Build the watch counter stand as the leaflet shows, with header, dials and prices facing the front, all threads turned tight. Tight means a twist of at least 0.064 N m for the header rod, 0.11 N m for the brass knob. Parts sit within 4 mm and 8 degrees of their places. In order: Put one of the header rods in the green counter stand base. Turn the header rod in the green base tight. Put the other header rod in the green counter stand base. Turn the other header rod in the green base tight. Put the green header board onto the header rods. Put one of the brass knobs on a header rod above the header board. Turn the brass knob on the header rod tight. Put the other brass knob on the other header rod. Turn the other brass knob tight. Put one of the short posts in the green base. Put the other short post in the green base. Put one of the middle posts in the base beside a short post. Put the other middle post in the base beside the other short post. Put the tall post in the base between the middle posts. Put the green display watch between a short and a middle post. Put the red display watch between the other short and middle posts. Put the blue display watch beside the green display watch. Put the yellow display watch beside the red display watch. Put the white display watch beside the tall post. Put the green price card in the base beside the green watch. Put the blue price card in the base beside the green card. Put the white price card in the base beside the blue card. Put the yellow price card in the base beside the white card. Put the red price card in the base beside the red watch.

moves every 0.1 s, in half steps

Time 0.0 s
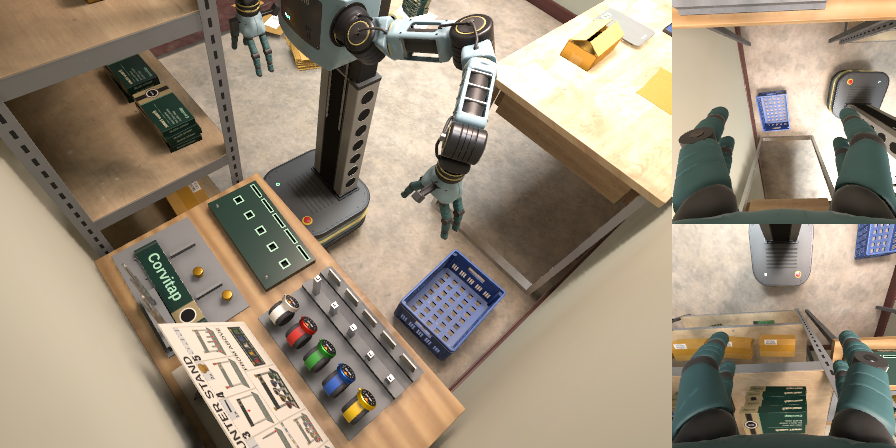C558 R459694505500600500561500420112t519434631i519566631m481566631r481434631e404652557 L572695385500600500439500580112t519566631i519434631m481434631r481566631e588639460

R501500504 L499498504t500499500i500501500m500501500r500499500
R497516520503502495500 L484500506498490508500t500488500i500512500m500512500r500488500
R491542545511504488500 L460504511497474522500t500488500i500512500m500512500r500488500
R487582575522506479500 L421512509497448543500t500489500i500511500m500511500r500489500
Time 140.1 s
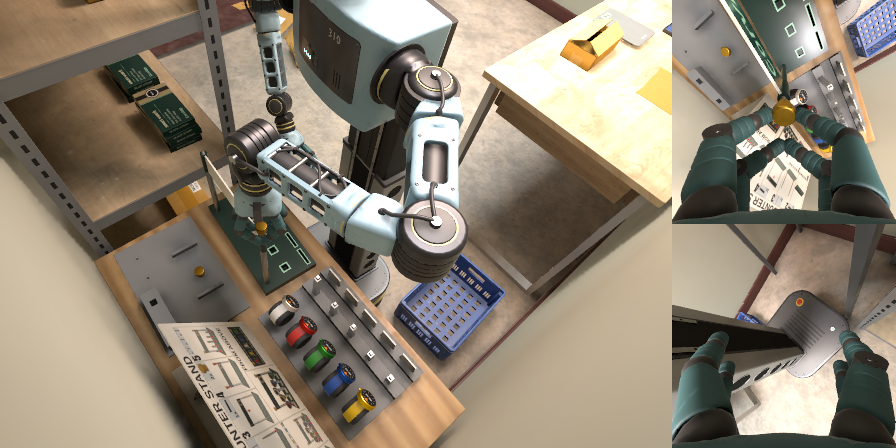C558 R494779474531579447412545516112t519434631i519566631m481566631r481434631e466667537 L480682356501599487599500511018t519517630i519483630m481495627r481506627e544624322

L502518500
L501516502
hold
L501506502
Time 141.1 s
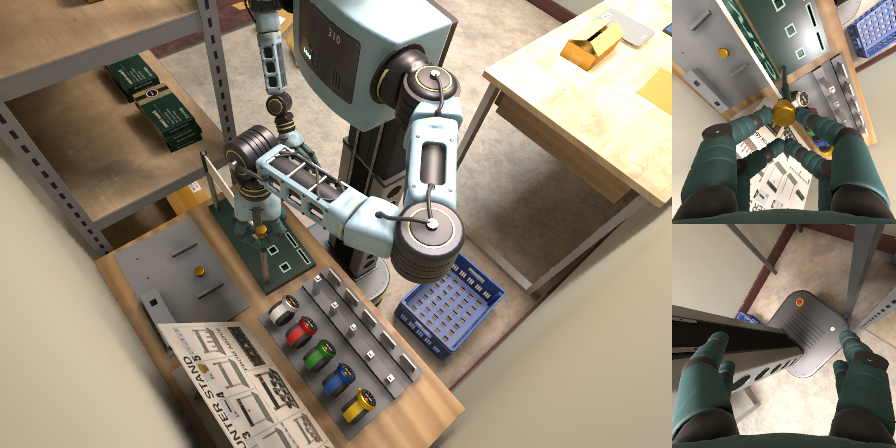C558 R494779474531579447412545516112t519434631i519566631m481566631r481434631e466667537 L480685356502599487599500510018t519517630i519483630m481495627r481506627e543625322

L496502501503530497500t500487496i500522491m500508496r500492496
L491502502507560496500t500488496i500520492m500506497r500493497e498492500
L487502501512588495500t500489496i500519492r500494497
L486504505516612494500t500489497i500518493m500505498r500495498
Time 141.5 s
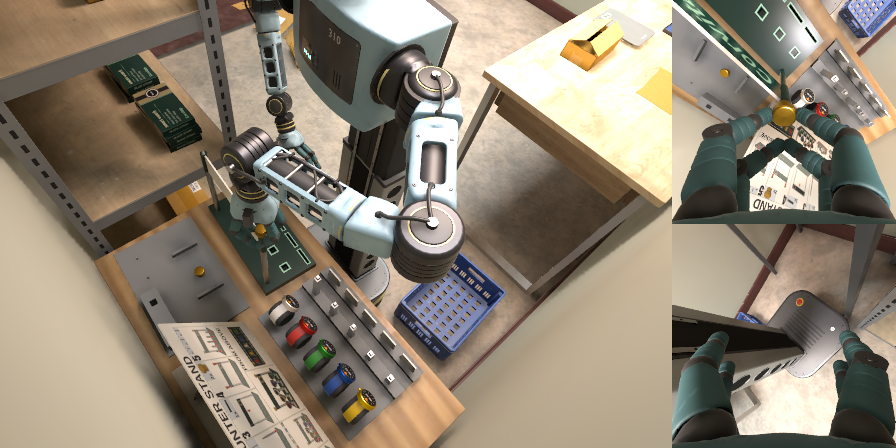C558 R494779474531579447412545516112t519434631i519566631m481566631r481434631e466667537 L478685356501600491597497477019t519518631i519483630m481495627r481507627e543624322

L484504506516626494500t500490497i500517493m500504498r500496498
L484504513516636496500
L485502517511642497500i500516494m500503498r500496498e487498501
L488502522507650498500t500490497r500497498e483496502
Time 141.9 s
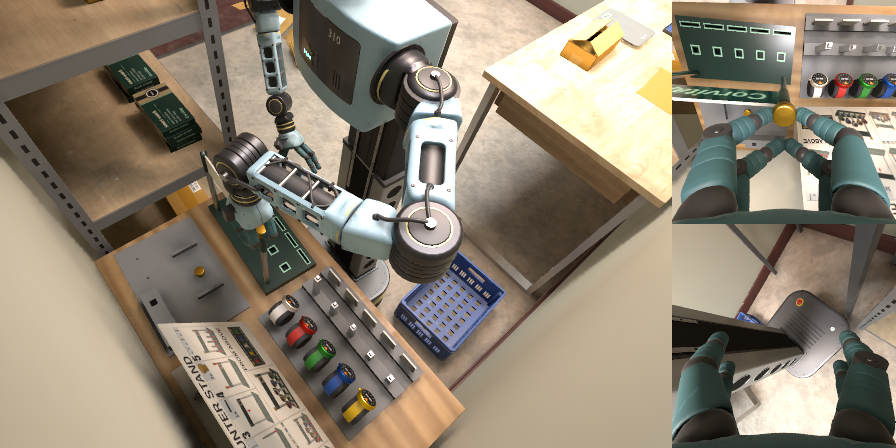C558 R494779474531579447412545516112t519434631i519566631m481566631r481434631e466668537 L476686358500600499564499423019t519518631i519483630m481494627r481507627e543625322

L492502525504656499500i500515495m500503499r500497499e485496500
L499502527502660500500t500491497e485498502
L503502528502662500500i500516494e489498501
L510502527500662500500
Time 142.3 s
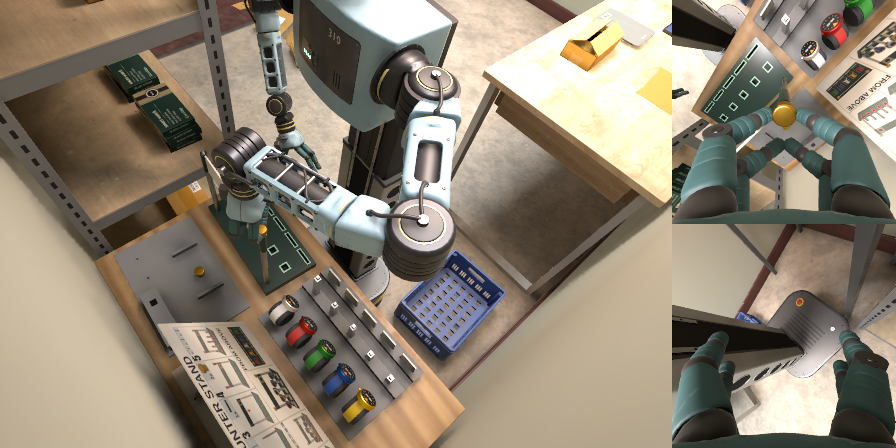C558 R494779474531579447412545516112t519434631i519566631m481566631r481434631e466667537 L475686362500600500472500404019t519518631i519482631m481494627r481507628e540624323

L514502524500662500500
L519502521500662500500
L524502519500662500500i500515495m500502499r500498499e511496497
L526502513500658500500t500492498
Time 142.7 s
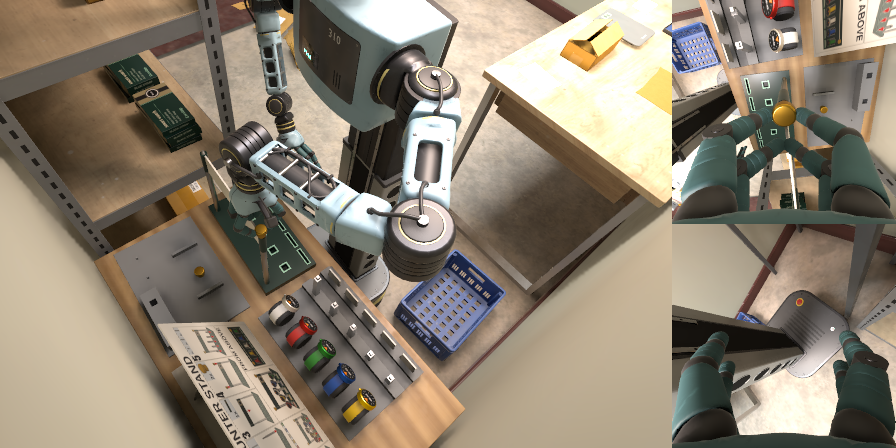C558 R494779474531579447412545516112t519434631i519566631m481566631r481434631e466667537 L478686365500600500408500461019t519518631i519482631m481494627r481507628e540624323

L527500507502650500500
L522502503502622500500
L518502502502592500500i500514495
L510502501500554500500
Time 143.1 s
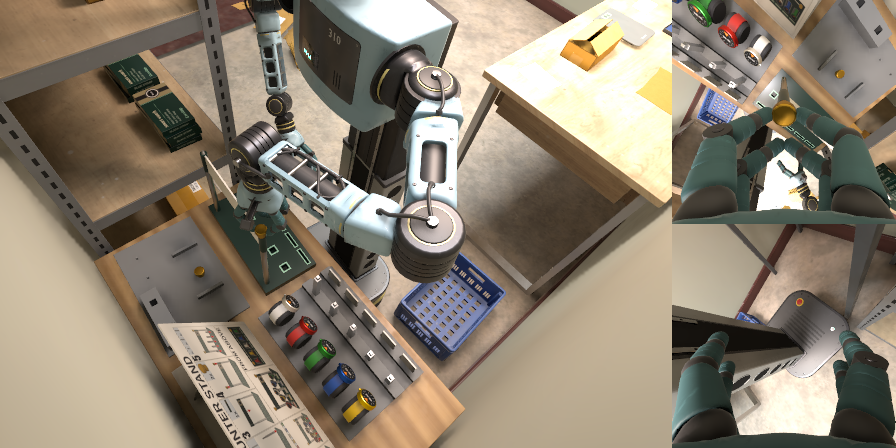C558 R494779474531579447412545516112t519434631i519566631m481566631r481434631e466667537 L480686365500600500402500521019t519518631i519482631m481494627r481507628e543624322

Li500513495m500501500r500499500
L503502503500510500500t500493498
Lm500501500
Lm500500499r500500499
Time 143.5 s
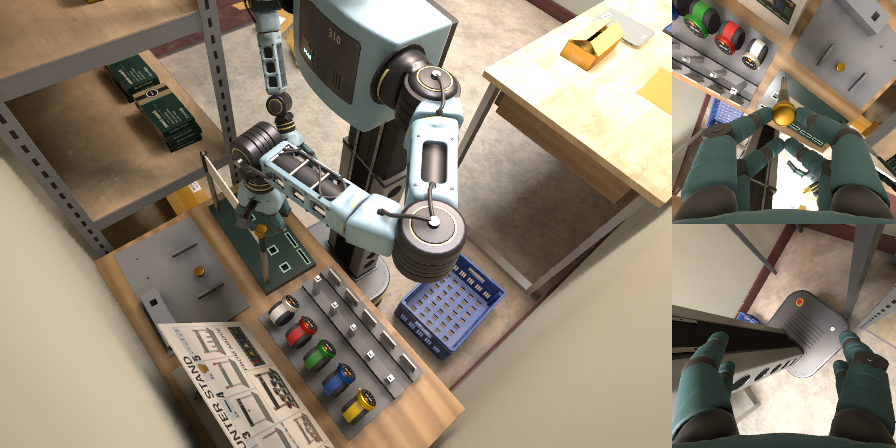C558 R494779474531579447412545516112t519434631i519566631m481566631r481434631e466667537 L481686365500600500405500532020t519518631i519482631m481494628r481508628e544624322

Li500512496
L501500502500484500500t500497499i500506498m500500499r500499500
L497500503500456500500t500499500i500499500m500500501r500500501
L491500502500420500500t500502500i500498500m500498501r500502501e490496499
L485500500500386500500t500504500i500496500m500496501r500504500
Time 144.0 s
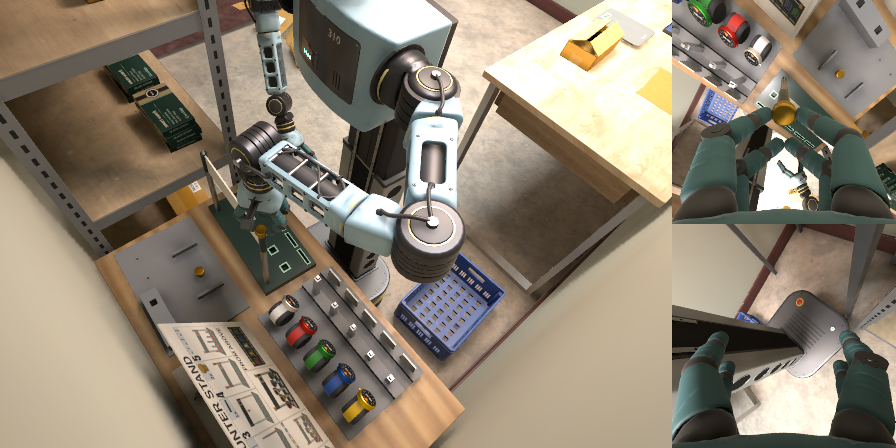C558 R494779474531579447412545516112t519434631i519566631m481566631r481434631e466667537 L480686366500600500401500515023t519519631i519480631m481493628r481509628e543624322

L483500496500364500500t500506500i500494500m500489501r500510501
L481500493500352500500t500505500i500497500m500488502r500511502
L482500489500348500500t500501500m500489502r500510502e487500501
L484498483500346500500m500493502r500507502
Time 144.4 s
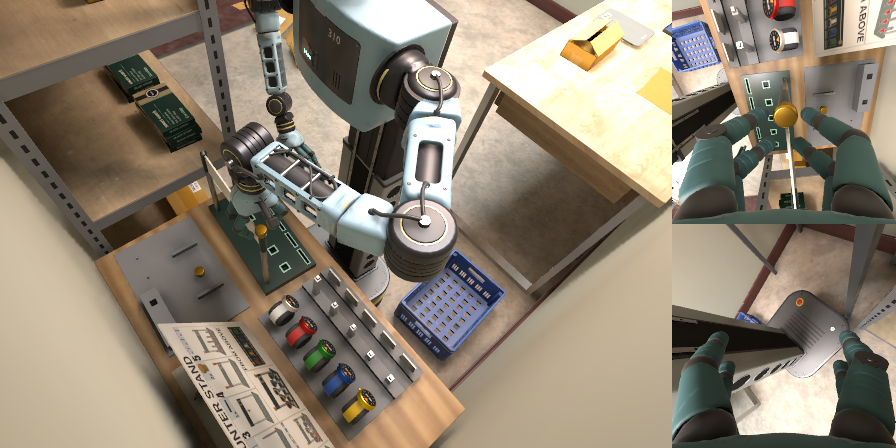C558 R494779474531579447412545516112t519434631i519566631m481566631r481434631e466667537 L477686365500600500419500441032t519525631i519476631m481481630r481519630e541624323

L488498481500344500500
L493498480500344500500
L500500477500344500500m500498500e509498498
L504500476500346500500r500501500
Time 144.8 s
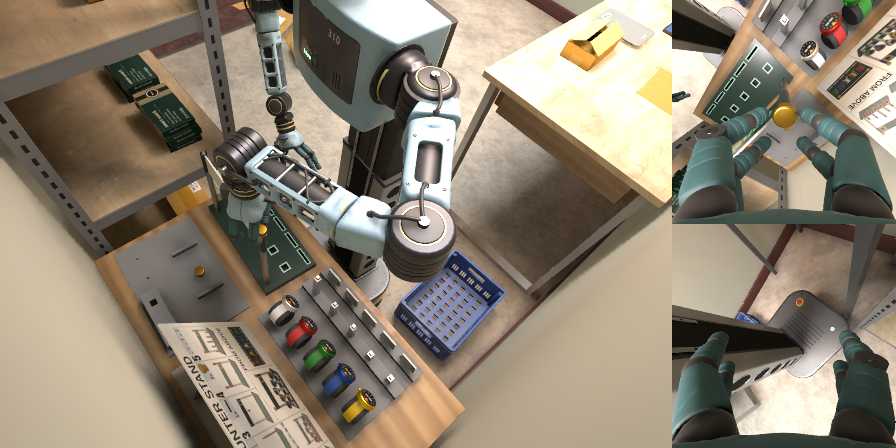C558 R494779474531579447412545516112t519434631i519566631m481566631r481434631e466667537 L475686361500600500491500400031t519524631i519476631m481477631r481523631e541624323

L508500477500346500500m500499500
L514498479500346500500
L517498482500344500500
L520498485500344500500
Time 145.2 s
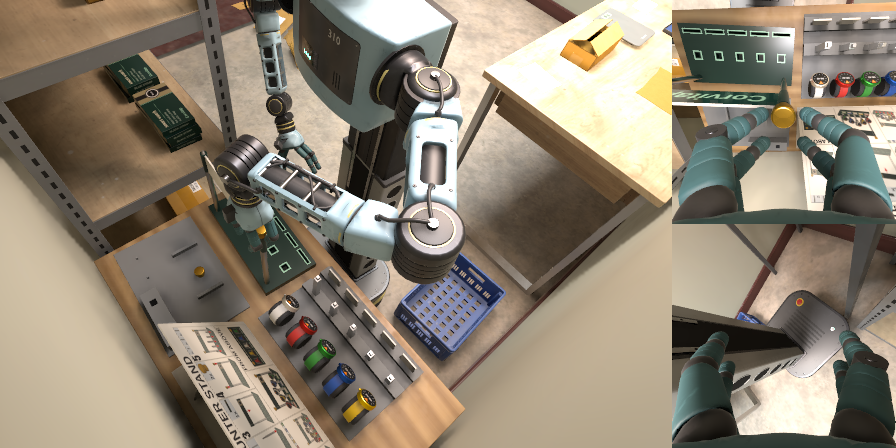C558 R494779474531579447412545516112t519434631i519566631m481566631r481434631e466668537 L476686358500600500569500428031t519524631i519476631m481477631r481523631e544625322

L523500489500344500500e525498498
L526500496500346500500
L527500501500346500500
L527500507500346500500
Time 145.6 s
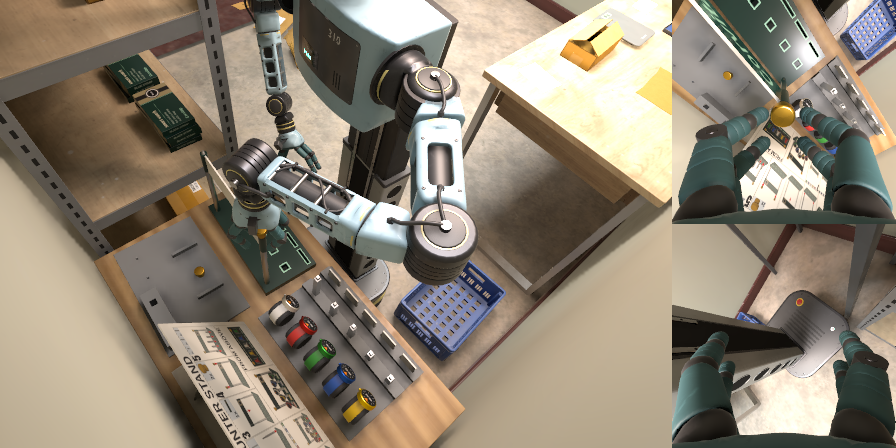C558 R494779474531579447412545516112t519434631i519566631m481566631r481434631e466668537 L479686356500600500600500494031t519524631i519476631m481477631r481523631e548625322

L524500510500344500500
L523498514500344500500e512502501
L518498519500344500500e506498500
L515498522500346500500e498498501
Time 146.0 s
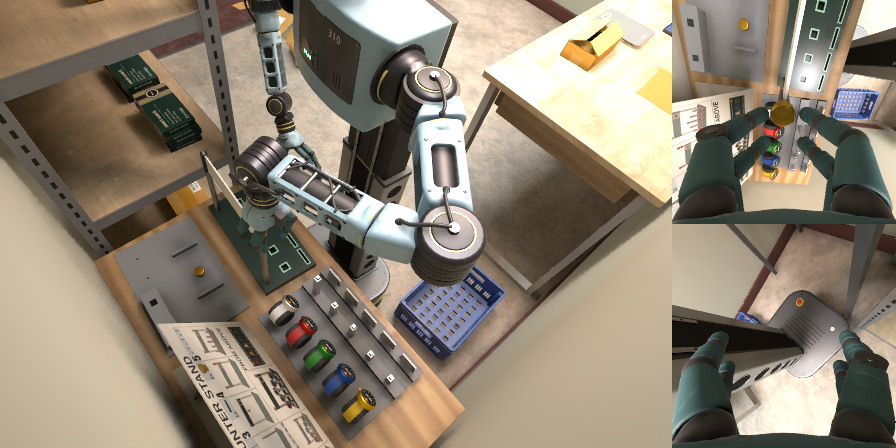C558 R494779474531579447412545516112t519434631i519566631m481566631r481434631e466667537 L483686358500600500562500579031t519524631i519476631m481477631r481523631e551625322

L511500523500356500500t500495500i500505500m500504500r500495500e494498500
L507500520500374500500
Lt500495500m500504500r500495500
L503500503500484500500t500496500i500505500m500504500r500496500
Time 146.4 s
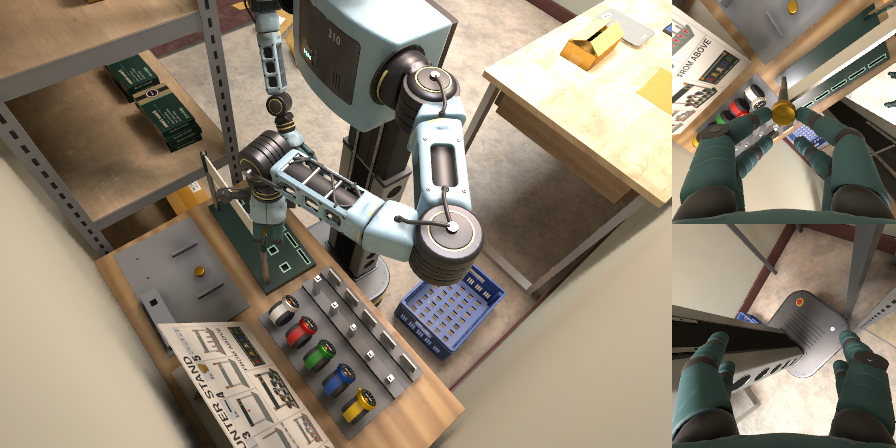C558 R494779474531579447412545516112t519434631i519566631m481566631r481434631e466668537 L484686361500600500496500600023t519519631i519480631m481480631r481519631e550625322

L502498492500550500500t500498499i500503499m500503499r500497499
L498500485500602500500t500493497i500511496m500509497r500490496
L495500480500632500500t500489495i500518493m500515494r500484493
L491500479500646500500t500488495i500519492m500515493r500484493
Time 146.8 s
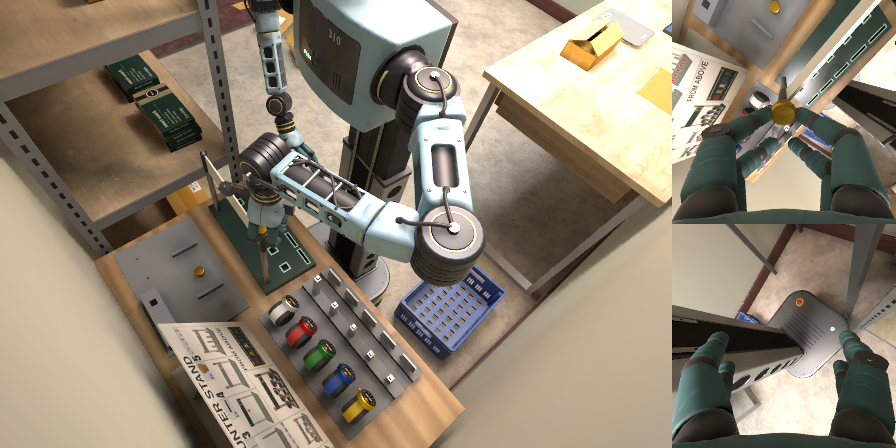C558 R494779474530579447412545516112t519434631i519566631m481566631r481434631e466668537 L484686359500600500535500594020t519517630i519481631m481489628r481510628e551626322

L486498482500650500500t500488495i500520492m500511495e496494499
L483498487500652500500t500488496m500507498r500494498e490492499
L480498491500654500500e484492500
L478498497500654500500e482496499
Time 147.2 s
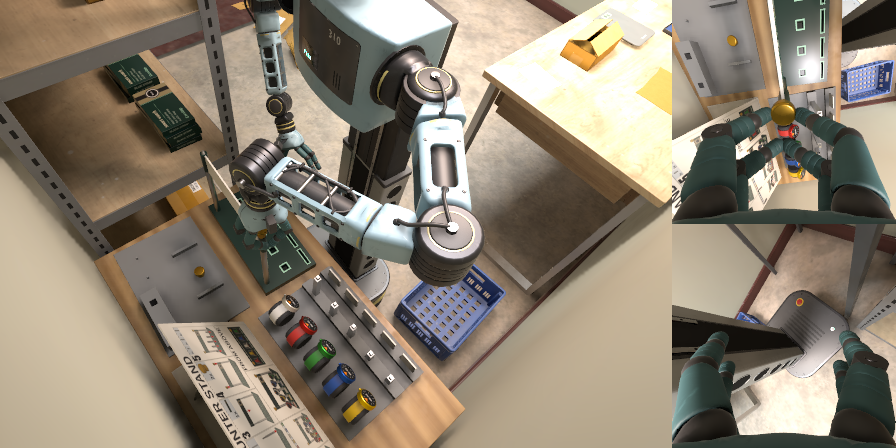C558 R494779474531579447412545516112t519434631i519566631m481566631r481434631e466667537 L482686356500600500593500538019t519517630i519482631m481493627r481505627e550625322

L479498503500654500500e477498500
L479498509500652500500e473496501
L480500514500652500500t500489497i500518494m500505498r500495498
L483500518500652500500t500490497i500517494m500504498r500496498
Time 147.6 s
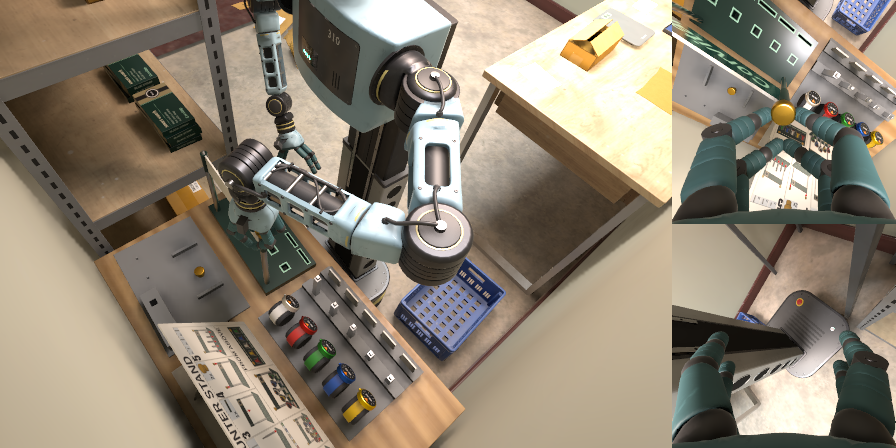C558 R494779474531579447412545516112t519434631i519566631m481566631r481434631e466667537 L478686356500600500594500466019t519517630i519482631m481493627r481506627e546624322

L486500521500654500500m500503498
L492500525500654500500t500491497i500515495m500502499r500498499
L496500526500654500500t500492497i500514495m500501499r500499499e477494502
L501500527500654500500t500493498m500501500
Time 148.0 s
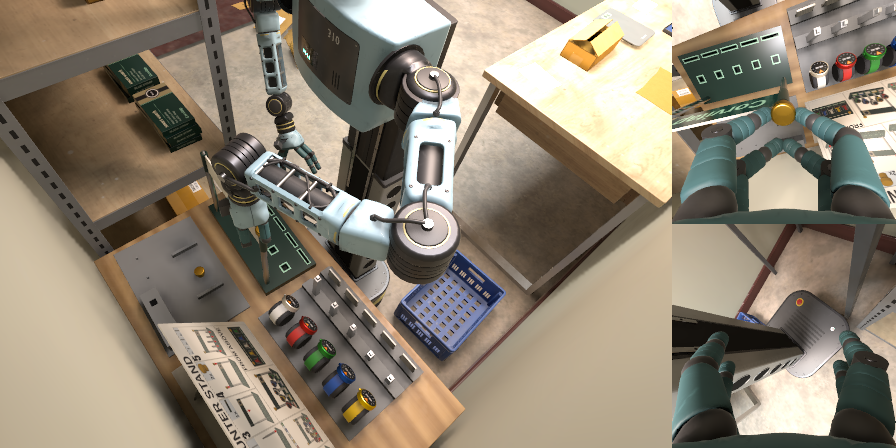C558 R494779474531579447412545516112t519434631i519566631m481566631r481434631e466667537 L475686359500600500527500404020t519517631i519481631m481493627r481506627e542625323

L508500527500652500500i500513496r500499500
L512500526500652500500t500492497i500514495m500501499
L517500523500652500500
L522500520500654500500m500501499e500494500
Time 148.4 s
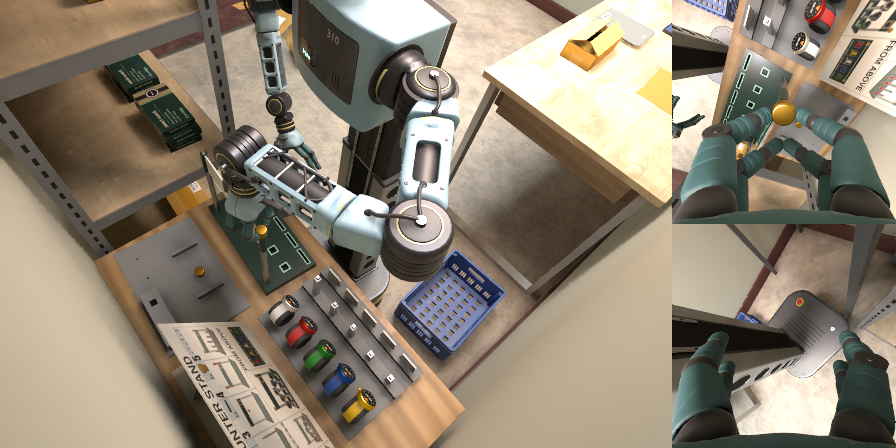C558 R494779474531579447412545516112t519434631i519566631m481566631r481434631e466668537 L475686363500600500456500410020t519518631i519482631m481492627r481506627e540624323

L525500517500654500500
L528500511500652500500t500490497i500515495m500503499r500497499
L527500507500642500500i500516494m500504499r500496498
L526500503500624500500m500504498
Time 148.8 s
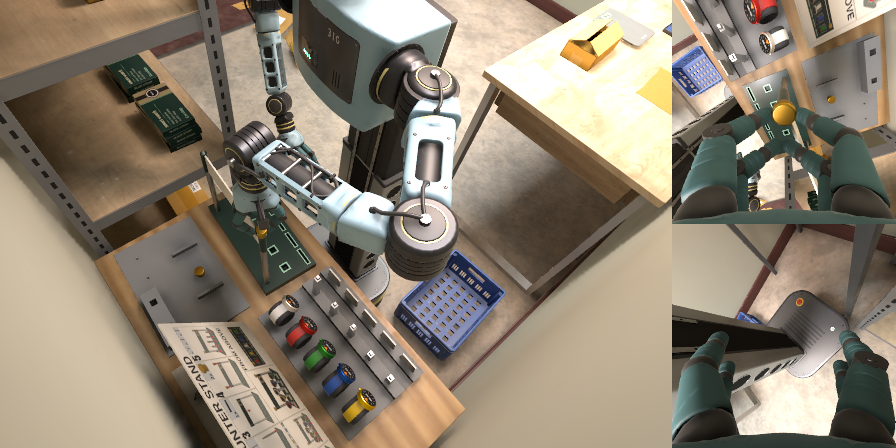C558 R494779475531579447412545516112t519434631i519566631m481566631r481434631e466667537 L479686366500600500402500483020t519518631i519482631m481492627r481506627e542624323

L521500499500594500500
L513500497500556500500i500515495m500503499r500498499
hold
hold
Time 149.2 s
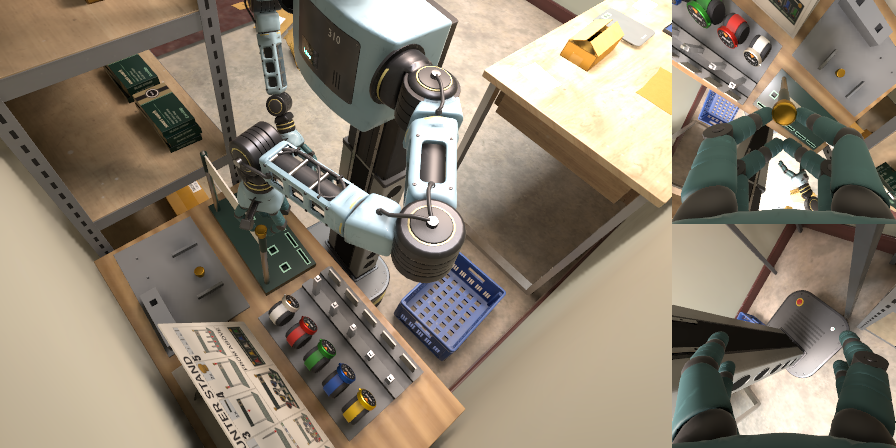C558 R494779474531579447412545516112t519434631i519566631m481566631r481434631e466667537 L481686366500600500403500523019t519518631i519482631m481493627r481506627e544624322

Lt500491497i500514495m500502499
Li500513495r500499499
L502500499500494500500t500493498i500510497m500501500
L498500500500470500500t500498499i500503499r500499500
L494500500500438500500t500501500i500499500m500499500r500501500e490494499
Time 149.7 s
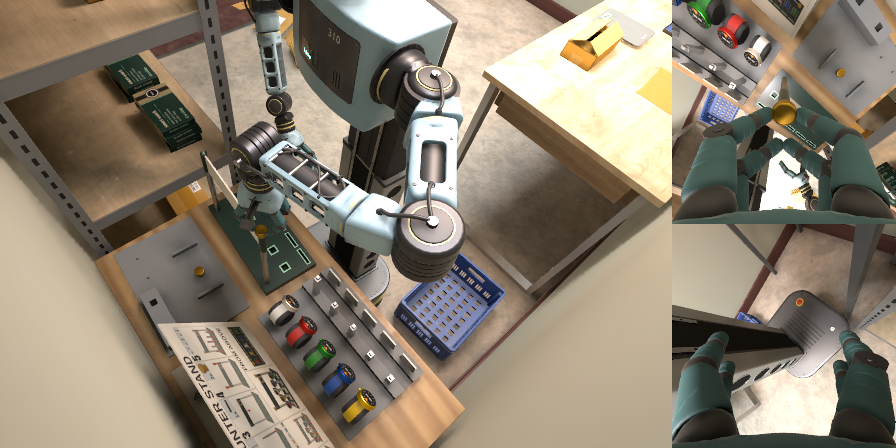C558 R494779474531579447412545516112t519434631i519566631m481566631r481434631e466667537 L481686366500600500402500520020t519519631i519482631m481492628r481506627e543624322

L486500499500400500500t500503500i500497500m500497500r500503500
L483500496500372500500t500504500i500495500m500495500r500505500
L481500493500354500500t500505500i500494500m500489502r500511502
L482498489500346500500t500502500i500497500m500489503r500512503e489504501
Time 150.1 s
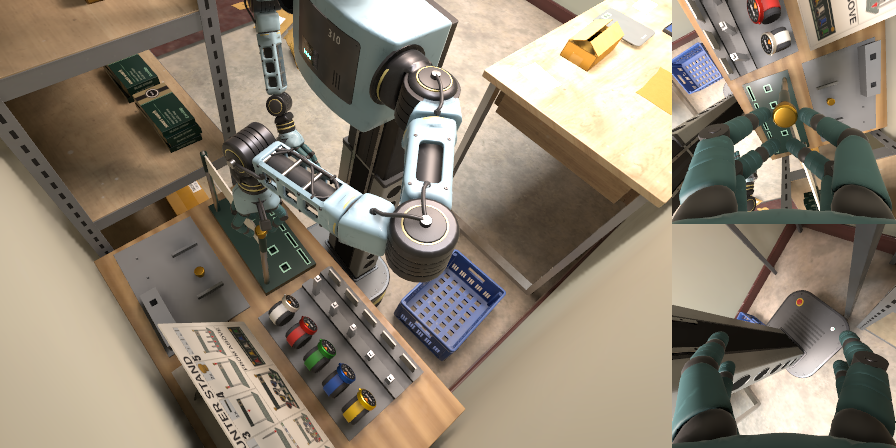C558 R494779474531579447412545516112t519434631i519566631m481566631r481434631e466667537 L478686365500600500408500460030t519523631i519477631m481487628r481512628e541624323

L484498483500342500500m500491503r500510503e494500500
L488498481500340500500m500494502r500507502e500500500
L493500478500340500500e504500499
L498500477500342500500e509498498
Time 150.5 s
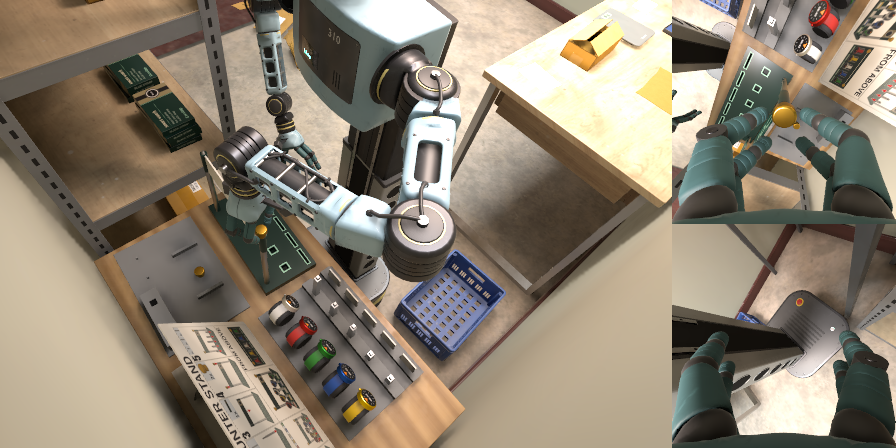C558 R494779474531579447412545516112t519434631i519566631m481566631r481434631e466667537 L475686362500600500462500408032t519524631i519476631m481478631r481521631e541624323

L504500476500342500500
L510498478500342500500m500499500r500501500
L516498479500340500500
L519498482500340500500
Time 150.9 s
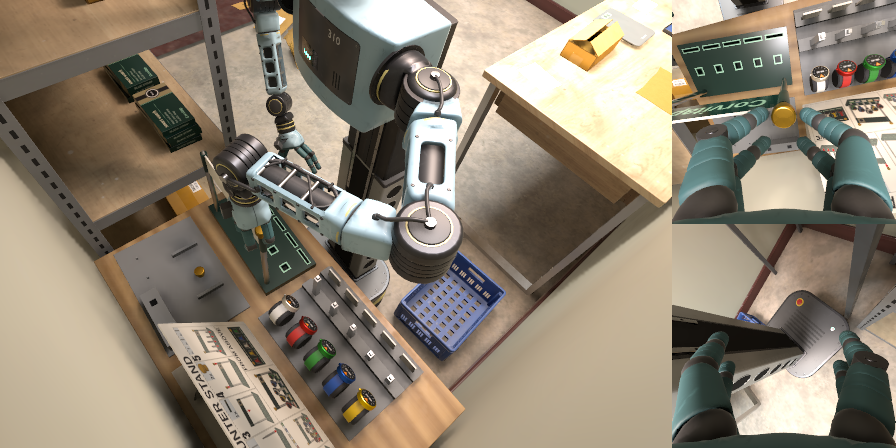C558 R494779474531579447412545516112t519434631i519566631m481566631r481434631e466668537 L476686358500600500556500417032t519524631i519476631m481477631r481523631e543624322

L522500485500342500500e523500500
L525500490500342500500
L526500496500342500500
L526500503500340500500
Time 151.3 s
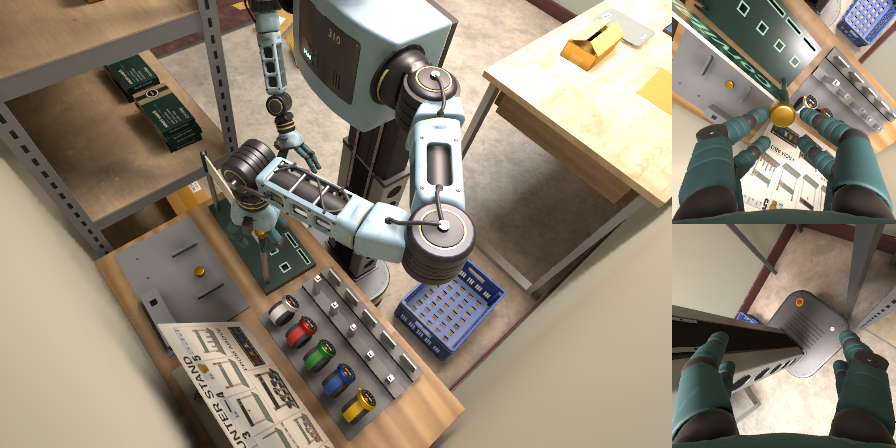C558 R494779474531579447412545516112t519434631i519566631m481566631r481434631e466667537 L479686356500600500599500489032t519524631i519476631m481477631r481523631e548625322

L527498507500340500500
L526498513500340498500e515498500
L522498518500342498500
L517500521500344500500t500495500i500505500m500505500r500496500
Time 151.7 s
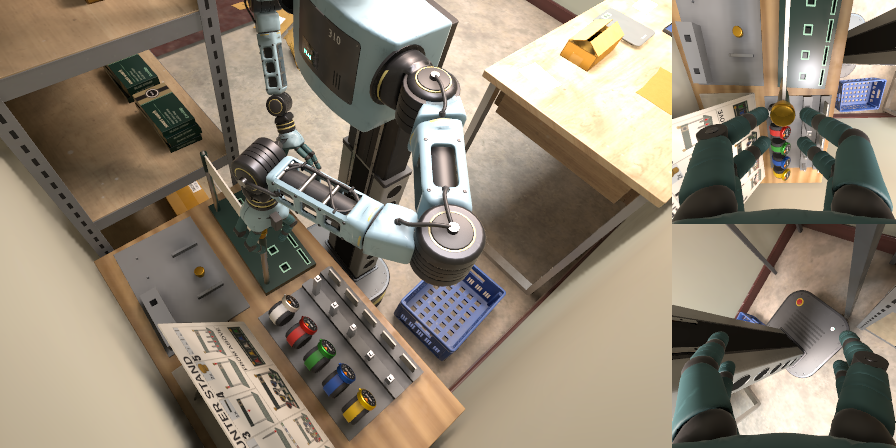C558 R494779474531579447412545516112t519434631i519566631m481566631r481434631e466668537 L483686358500600500572500570032t519524631i519476631m481477631r481523631e550625322

L512500519500362500500
L508500517500388500500t500495500i500505500m500505500r500496500
L504500507500452500500t500496500i500505500m500504500r500496500
L502500499500516500500t500498499i500504499m500504499r500497499
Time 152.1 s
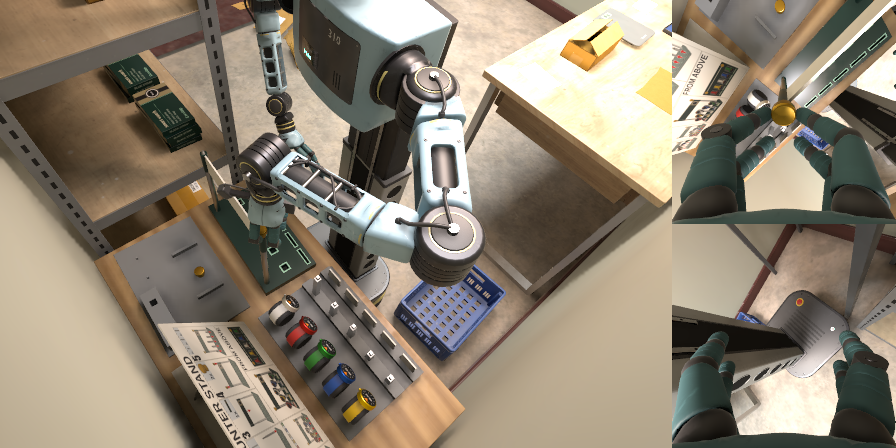C558 R494779474531579447412545516112t519434631i519566631m481566631r481434631e466668537 L484686360500600500515500599022t518519631i519480631m481482631r481519631e551626322

L497500489500580500500t500493497i500511496m500510496r500491497e500496500
L494500484500618500500t500489495i500518492m500516493r500485494e502492499
L488498482500640500500t500488496i500520492m500515493r500485494e496492499
L485498486500648500500t500488496i500520492m500511496r500489496e490492499
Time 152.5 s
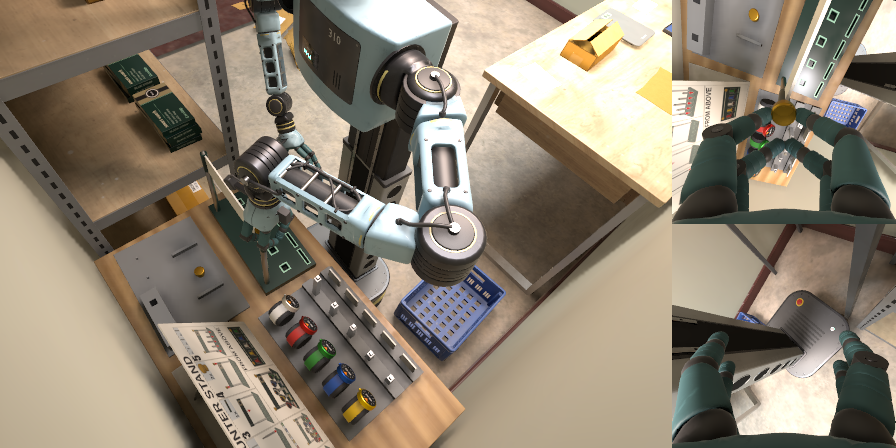C558 R494779474530579447412545516112t519434631i519566631m481566631r481434631e466667537 L484686358500600500554500584019t518517630i519482631m481494627r481508627e551625322

L482498489500652500500m500506497
L479498495500654500500
L478498498500654500500m500506497r500494497
L478498505500654500500
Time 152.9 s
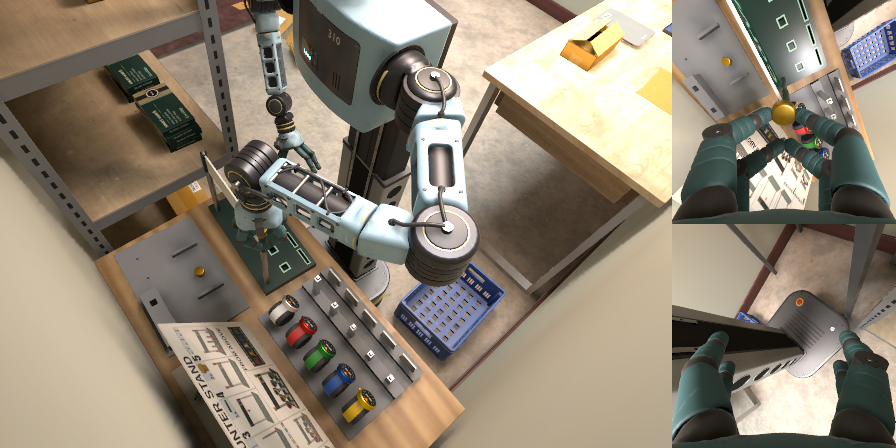C558 R494779474531579447412545516112t519434631i519566631m481566631r481434631e466667537 L480686356500600500600500506019t518517630i519482631m481495626r481507627e548625322

L479498509500652502500t500489497i500519493m500505498r500495498e475498502
L482498516500652502500e477494500
L485498519500652500500t500490496i500518493m500504498r500496498e477494500
L488500522500654500500t500491497i500517494m500503499r500497499e475494502
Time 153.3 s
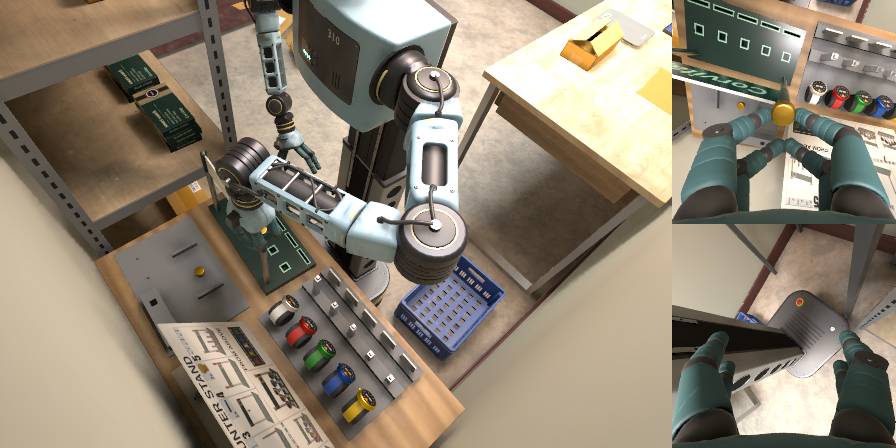C558 R494779474531579447412545516112t519434631i519566631m481566631r481434631e466667537 L476686357500600500578500438019t518517631i519482631m481495627r481507627e544624322

L494500525500654500500t500492497i500515494m500501499r500499499
L497500526500654500500i500514495m500501500
L505500528500654500500t500493498m500501500r500499500
L510500527500652500500
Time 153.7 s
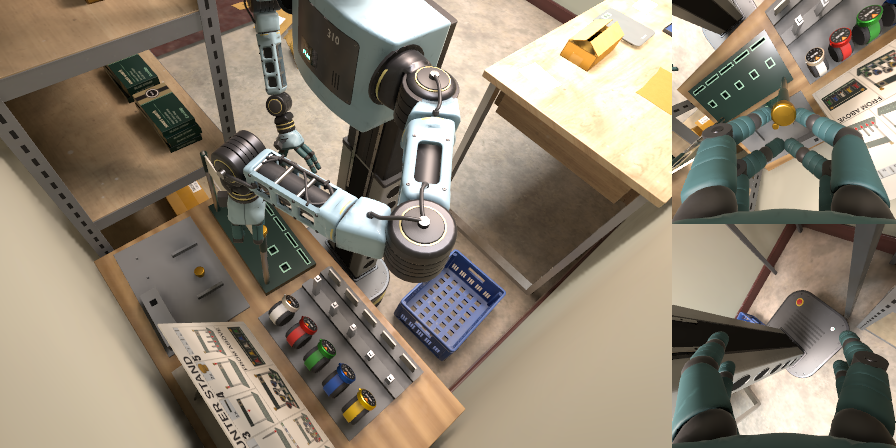C558 R494779474531579447412545516112t519434631i519566631m481566631r481434631e466667537 L474686360500600500505500400020t518517631i519481631m481494627r481508627e541624323

L514500524500652500500t500492497i500515494m500502499r500498499e494496500
L519500521500652500500e500494500
L522500518500654500500i500514495e504494499
L526500513500654500500e511496499
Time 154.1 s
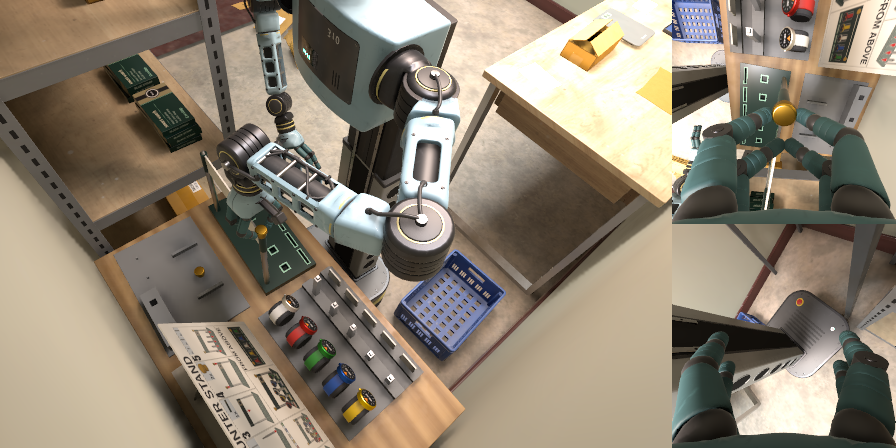C558 R494779474531579447412545516112t519434631i519566631m481566631r481434631e466668537 L476686364500600500429500429020t518518631i519482631m481494627r481508627e540624323

L527500507500652500500t501490496i500516494m500504498r500496498e515496498
L528500503500650500500t501489497i500517494r500495498
L525500498500634500500m500505498
L522498495500612500500t500489496i500518493r500495498
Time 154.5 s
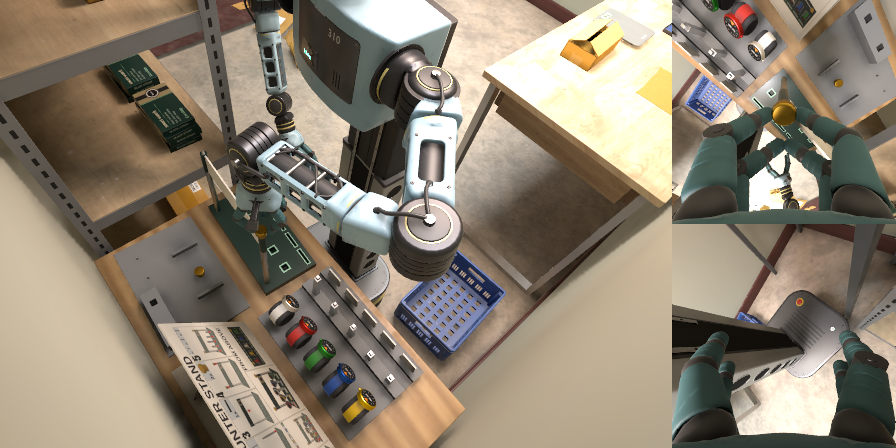C558 R494779475531579447412545516112t519434631i519566631m481566631r481434631e466668537 L480686366500600500400500505019t519518631i519482631m481494627r481507627e543623322

L516500496500574500500i500517493
Lt500490497i500516494m500503499r500497499
hold
Lt500491497i500515494m500502499r500498499
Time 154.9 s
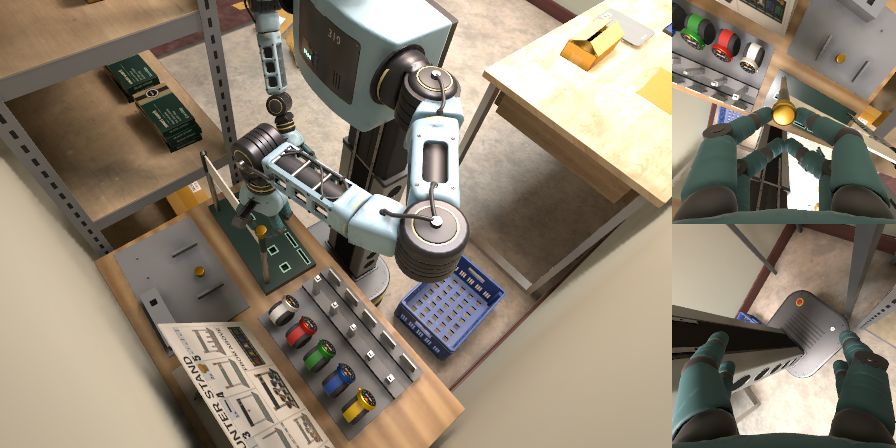C558 R494779474531579447412545516112t519434631i519566631m481566631r481434631e466668537 L482686365500600500411500545020t519518631i519482631m481494627r481507627e545624322

Li500514495m500501499
Lt500492497i500513495r500499499
L500500500500484500500t500496499i500507498m500501500r500499500
L496498501500458500500t500499500i500501500m500501500r500500501
L489498501500422500500t500502500i500498500m500498500r500502500
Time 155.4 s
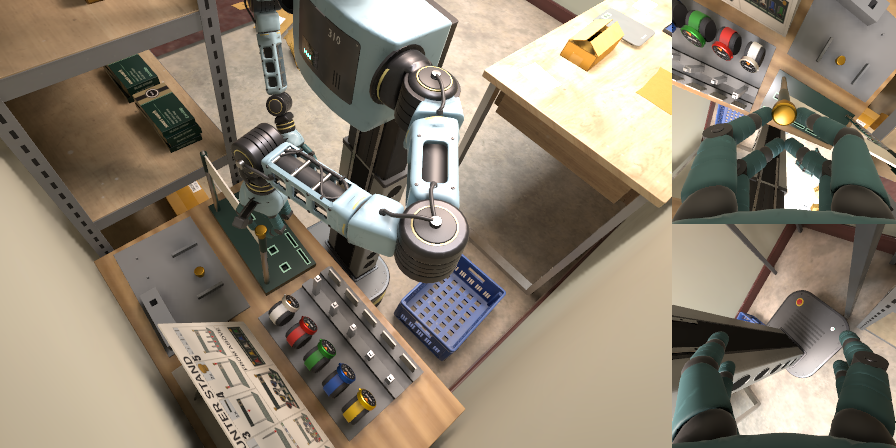C558 R494779474531579447412545516112t519434631i519566631m481566631r481434631e466668537 L481686365500600500408500538021t519519631i519481631m481494627r481508628e544624322

L485500502500388500500t500504500i500496500m500496500r500504500e481498501
L480500499500364500500t500505500i500494500m500489502r500509501e479496503
L479500495500350500500t500505500i500496500m500488503r500511502
L480498491500346500500t500501500i500498500m500489503r500510503
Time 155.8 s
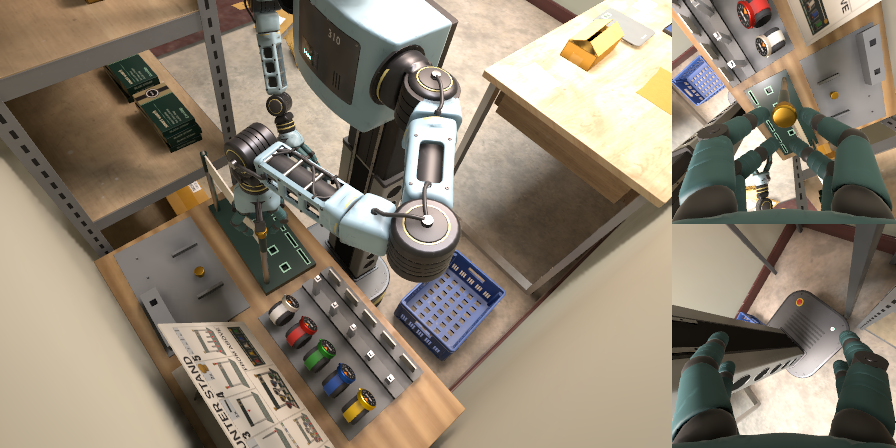C558 R494779474531579447412545516112t519434631i519566631m481566631r481434631e466668537 L479686365500600500401500483030t519523631i519477631m481487628r481514628e541623323

L483498487500344500500m500492502r500507502
L487498484500346500500e496502501
L490500481500346500500r500503501
L495500478500346500500m500498500
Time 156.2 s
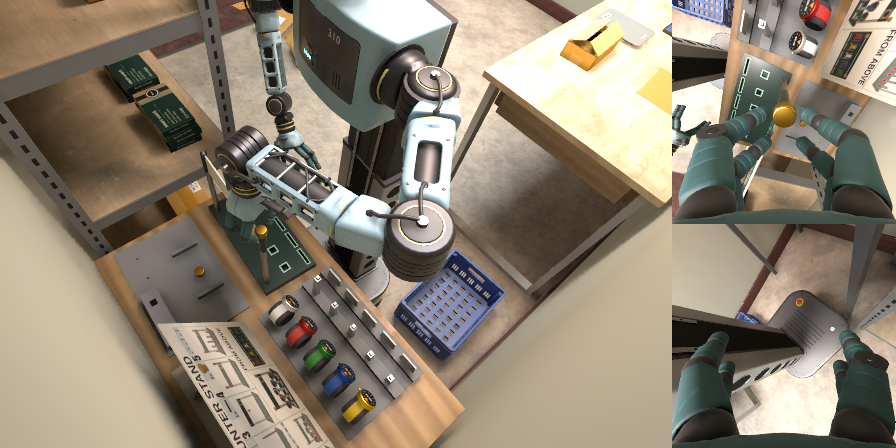C558 R494779474531579447412545516112t519434631i519566631m481566631r481434631e466667537 L475686363500600500457500410031t519523631i519476631m481478631r481522631e540624323

L500500477500344500500
L506500477500344500500e515498498
L510498478500344500500
L516498479500346500500
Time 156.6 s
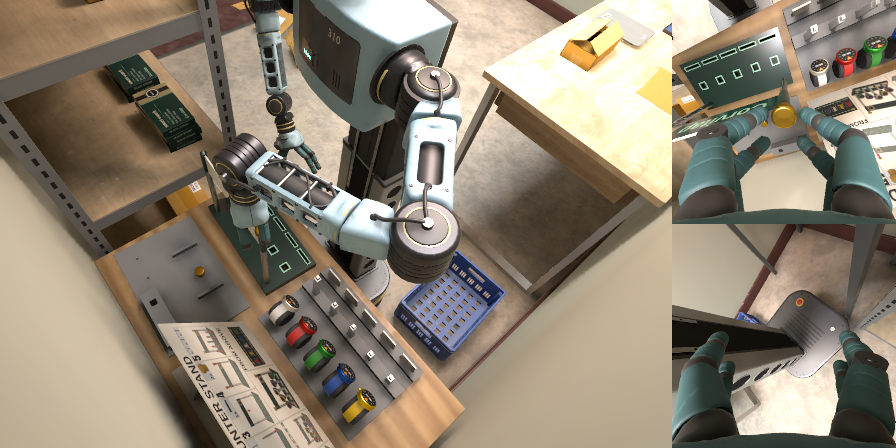C558 R494779474531579447412545516112t519434631i519566631m481566631r481434631e466667537 L475686359500600500541500409031t519523631i519476631m481477631r481523631e543624323

L518498484500346500500
L522500487500346500500
L525500492500344500500e525498498
L526500496500344500500
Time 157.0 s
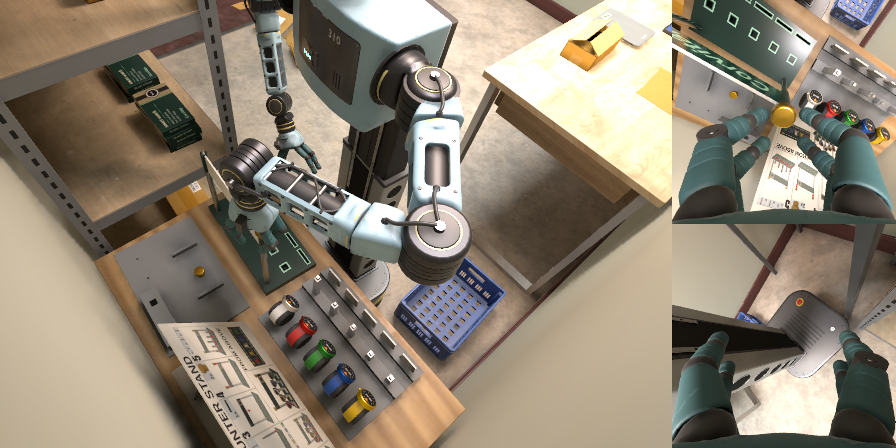C558 R494779474531579447412545516112t519434631i519566631m481566631r481434631e466668537 L478686357500600500592500460031t519523631i519476631m481477631r481523631e547625322

L526498503500344500500
L527498507500346498500
L524498512500346498500
L521500516500346500500e513500499
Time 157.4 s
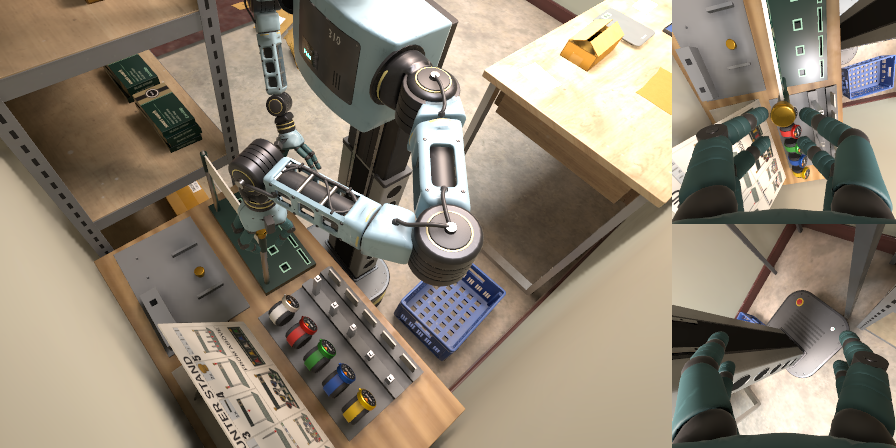C558 R494779474531579447412545516112t519434631i519566631m481566631r481434631e466668537 L482686357500600500585500553031t519523631i519476631m481477631r481523631e550625322

L517500521500344500500e506498500
L513500522500354500500t500495500i500506500m500504500r500494500
L509500521500372500500
Lt500495500i500506500m500504500r500494500
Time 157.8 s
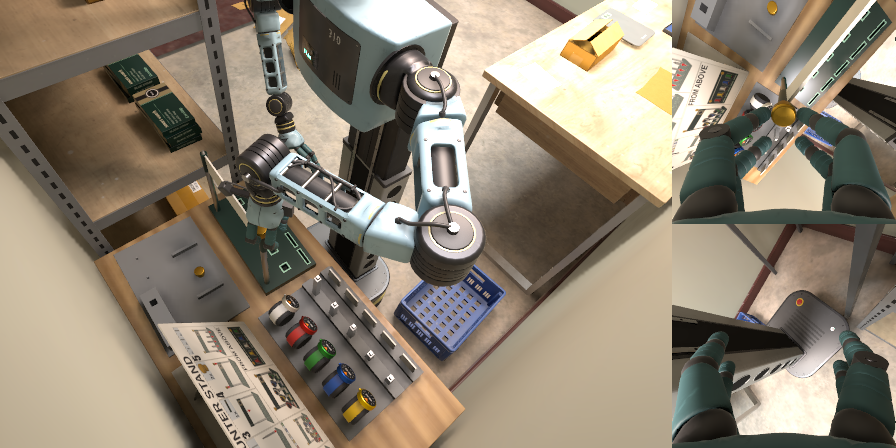C558 R494779474531579447412545516112t519434631i519566631m481566631r481434631e466668537 L484686360500600500521500598024t519520631i519480631m481479631r481520631e550626322

L503500503500486500500t500496500i500501500m500504500
L500498492500552500500t500498500i500504499m500502500r500497499
L498498485500602500500t500494498i500512496m500509497r500490496
L492500482500632500500t500489495i500520492m500515494r500484493e502494499
